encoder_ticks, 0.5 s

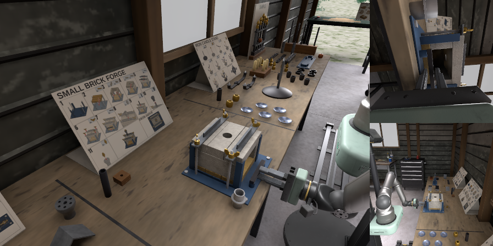R joints -100 69 -21 118 -88 70 95, 336 361 30, 100 -3 0, 0 0 100, 19. Torso joints 517. Base. Camera 260 964 556, 45 -73 -52, -85 -52 0
912,2833,1807,3396,1044,2844,3130,19,517,0,0,2048

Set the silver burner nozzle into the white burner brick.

894,2705,1808,3468,1041,2870,3074,19,518,0,0,2048
